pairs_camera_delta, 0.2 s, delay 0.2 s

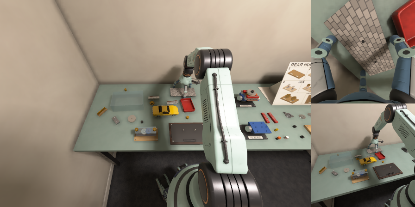R 217 -111 932, 0 60 80, -86 40 -31, 137, tips 0 -76 147, 66 38 147, -66 38 147. Base. Camera 697, 0 -61 -80

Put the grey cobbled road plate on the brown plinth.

position x=+0 y=+1 z=+3 rotation rx=+0.0 ry=+0.1 rz=+0.1 grip=-9 thumb thumb_x=+0 thumb_y=+6 thumb_z=+0 index index_x=-4 index_y=-1 index_z=-1 middle middle_x=+4 middle_y=-1 middle_z=-1
